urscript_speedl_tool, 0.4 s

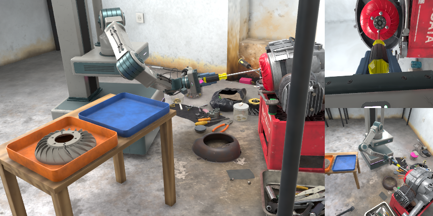R 217 581 1591, 98 -18 -12, 18 98 -3, 31. Base. Camera 952, -2 42 91, 100 6 0

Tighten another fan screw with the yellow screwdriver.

speedl(in_tool([0.001, -0.005, -0.001, -0.01, 0.02, 1.51]), a=5)
rq_move(206)
set_base([0.000, 0.000, 0.000])
